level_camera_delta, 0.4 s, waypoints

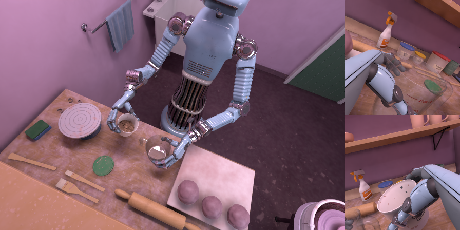R -132 677 315, 50 57 -65, -68 -21 -70, 92, tips 16 35 129, 24 144 127, 6 143 127, -11 142 123, -28 142 106. L 25 759 219, -86 43 27, 30 0 95, 105, tips 16 -30 127, 25 -152 127, 6 -151 127, -11 -148 122, -28 -148 106. Camera 850, 10 87 48, 99 -12 0

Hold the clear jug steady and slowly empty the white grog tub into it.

R529477441503489542485t500505501i500493501m500498500r500499500l500500500 L500500500500500500485t500492501i500507502m500504501r500502500l501500500
